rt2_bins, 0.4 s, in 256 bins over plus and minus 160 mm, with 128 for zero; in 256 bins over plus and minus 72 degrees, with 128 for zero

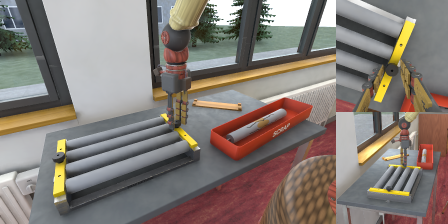R 543 -25 934, 1 0 -100, 16 -99 1, 42. Camera 141 354 1254, 68 -57 -46, -66 -75 -3

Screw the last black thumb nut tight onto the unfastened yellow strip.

0 126 128 150 128 128 128 97
